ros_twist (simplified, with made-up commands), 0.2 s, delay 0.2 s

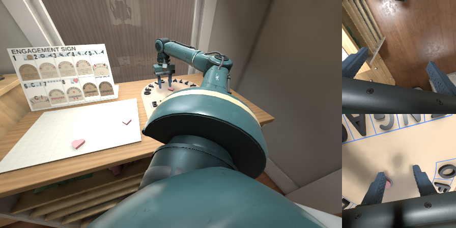R 288 -675 883, -2 0 -100, 79 61 -2, 51. L 378 175 1136, 0 0 -100, 0 100 0, 110. Base. Head -72 40. Camera 56 -81 1195, 24 -73 -64, -95 -31 0

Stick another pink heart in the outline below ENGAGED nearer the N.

right_twist: {linear: {x: 0.107, y: 0.262, z: 0.001}, angular: {x: -0.03, y: -0.04, z: -0.04}}
right_gripper: {position: 0.057}
left_twist: {linear: {x: 0.000, y: 0.000, z: 0.000}, angular: {x: 0.00, y: 0.00, z: 0.00}}
left_gripper: {position: 0.110}
cmd_vel: {linear: {x: 0.000, y: 0.000}, angular: {z: 0.00}}
head: {pan: 0.00, tilt: 0.00}
